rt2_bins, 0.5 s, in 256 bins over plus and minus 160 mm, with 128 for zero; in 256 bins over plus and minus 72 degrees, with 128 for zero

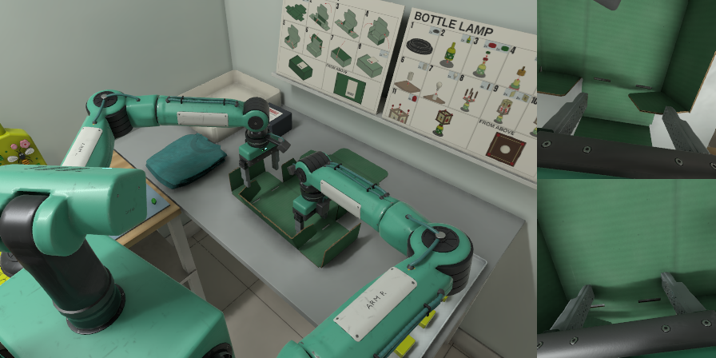R 605 -42 15, 0 0 -100, 98 -20 0, 90. L 637 152 91, 0 0 -100, -97 24 0, 100. Base. Camera -18 -377 837, 58 45 -67, 57 -82 -5

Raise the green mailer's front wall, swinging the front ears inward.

0 128 128 128 128 128 128 46 136 124 124 128 128 128 24 128 128 128
